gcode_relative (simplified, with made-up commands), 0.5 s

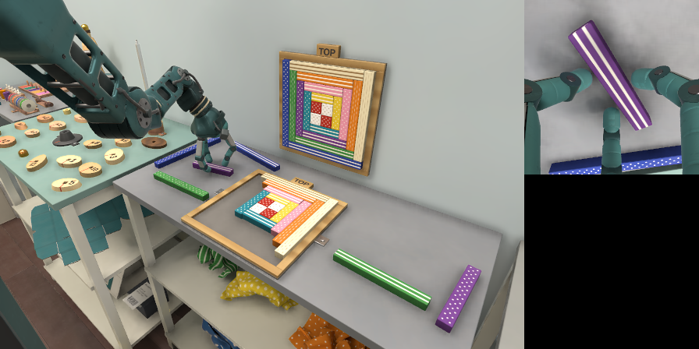R 382 392 24, 0 0 -100, -94 33 0, 43, tips 0 -30 152, 26 15 152, -26 15 153. Base. Camera 216 -421 472, 31 80 -52, 93 -38 -3

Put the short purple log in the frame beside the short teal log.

G91 G1 X0.8 Y0.2 Z-5.8 A0.0 B0.0 C0.0 S15.2
M100 (thumb) 0.0 7.7 -1.6
M100 (index) -6.9 -3.8 -1.4
M100 (middle) 5.7 -2.7 -1.9
